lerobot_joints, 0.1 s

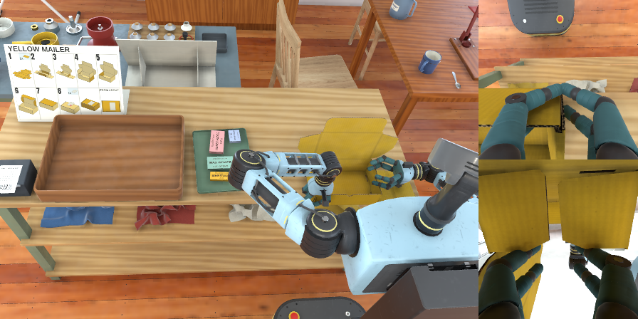R joints 15 39 -29 83 -47 71 -8, 443 -110 101, 3 100 -4, -100 3 2, 47, tips 19 -32 131, 19 31 131, -19 31 131, -19 -31 131. L joints 82 41 -107 117 -107 72 167, 376 111 34, 3 -2 -100, 4 100 -2, 0, tips 19 9 126, 19 -1 124, -19 -22 129, -19 12 128. Torso joints 699. Base. Camera -372 525 1275, 60 -10 -79, -7 -99 7
{"right_j1.pos": 15.1, "right_j2.pos": 39.4, "right_j3.pos": -29.5, "right_j4.pos": 82.6, "right_j5.pos": -46.9, "right_j6.pos": 71.0, "right_j7.pos": -8.1, "right_grip.pos": 42, "right_thumb_x.pos": 19.0, "right_thumb_y.pos": -31.5, "right_thumb_z.pos": 131.0, "right_index_x.pos": 18.6, "right_index_y.pos": 31.2, "right_index_z.pos": 131.1, "right_middle_x.pos": -18.6, "right_middle_y.pos": 31.3, "right_middle_z.pos": 131.0, "right_ring_x.pos": -18.6, "right_ring_y.pos": -30.9, "right_ring_z.pos": 131.3, "left_j1.pos": 82.2, "left_j2.pos": 41.0, "left_j3.pos": -107.1, "left_j4.pos": 116.9, "left_j5.pos": -107.1, "left_j6.pos": 71.8, "left_j7.pos": 167.0, "left_grip.pos": 0, "left_thumb_x.pos": 18.7, "left_thumb_y.pos": 8.8, "left_thumb_z.pos": 126.3, "left_index_x.pos": 18.6, "left_index_y.pos": -1.0, "left_index_z.pos": 123.7, "left_middle_x.pos": -18.6, "left_middle_y.pos": -21.7, "left_middle_z.pos": 129.0, "left_ring_x.pos": -18.6, "left_ring_y.pos": 11.8, "left_ring_z.pos": 127.5, "t1.pos": 699.2, "forward.pos": 0.0, "left.pos": 0.0, "turn_left.pos": 0.0}

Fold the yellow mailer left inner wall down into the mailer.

{"right_j1.pos": 15.3, "right_j2.pos": 38.8, "right_j3.pos": -29.7, "right_j4.pos": 81.4, "right_j5.pos": -46.9, "right_j6.pos": 71.3, "right_j7.pos": -8.4, "right_grip.pos": 44, "right_thumb_x.pos": 19.4, "right_thumb_y.pos": -31.4, "right_thumb_z.pos": 131.1, "right_index_x.pos": 18.6, "right_index_y.pos": 34.1, "right_index_z.pos": 131.0, "right_middle_x.pos": -18.6, "right_middle_y.pos": 30.6, "right_middle_z.pos": 131.5, "right_ring_x.pos": -18.6, "right_ring_y.pos": -31.1, "right_ring_z.pos": 131.3, "left_j1.pos": 81.6, "left_j2.pos": 40.4, "left_j3.pos": -107.6, "left_j4.pos": 115.2, "left_j5.pos": -106.4, "left_j6.pos": 72.1, "left_j7.pos": 166.3, "left_grip.pos": 0, "left_thumb_x.pos": 18.7, "left_thumb_y.pos": 8.3, "left_thumb_z.pos": 126.3, "left_index_x.pos": 18.6, "left_index_y.pos": -2.0, "left_index_z.pos": 123.7, "left_middle_x.pos": -18.6, "left_middle_y.pos": -0.7, "left_middle_z.pos": 122.5, "left_ring_x.pos": -18.6, "left_ring_y.pos": 1.3, "left_ring_z.pos": 123.0, "t1.pos": 697.8, "forward.pos": -0.1, "left.pos": 0.0, "turn_left.pos": 0.0}
